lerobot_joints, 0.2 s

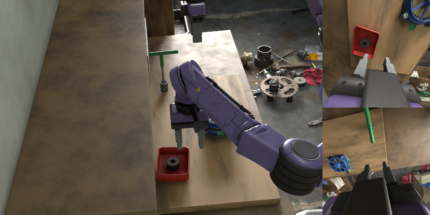R joints 159 35 27 90 -8 -103 50, 501 -294 226, 0 0 -100, 8 -100 0, 37. L joints 105 29 87 85 -38 -117 9, 537 101 126, 1 -1 -100, -100 -5 -1, 47. Torso joints 607. Base. Camera 538 1027 982, 6 -78 -62, -100 -1 -7
{"right_j1.pos": 158.7, "right_j2.pos": 35.5, "right_j3.pos": 27.1, "right_j4.pos": 90.5, "right_j5.pos": -8.3, "right_j6.pos": -102.8, "right_j7.pos": 49.6, "right_grip.pos": 40, "left_j1.pos": 105.5, "left_j2.pos": 29.5, "left_j3.pos": 87.4, "left_j4.pos": 85.5, "left_j5.pos": -37.8, "left_j6.pos": -117.3, "left_j7.pos": 8.9, "left_grip.pos": 50, "t1.pos": 607.0, "forward.pos": 0.0, "left.pos": 0.0, "turn_left.pos": 0.0}

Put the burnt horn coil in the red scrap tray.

{"right_j1.pos": 158.6, "right_j2.pos": 35.4, "right_j3.pos": 27.1, "right_j4.pos": 90.4, "right_j5.pos": -8.3, "right_j6.pos": -102.8, "right_j7.pos": 49.6, "right_grip.pos": 40, "left_j1.pos": 109.7, "left_j2.pos": 34.1, "left_j3.pos": 87.6, "left_j4.pos": 93.3, "left_j5.pos": -32.1, "left_j6.pos": -120.1, "left_j7.pos": 14.1, "left_grip.pos": 50, "t1.pos": 606.7, "forward.pos": -0.2, "left.pos": 0.1, "turn_left.pos": 0.0}
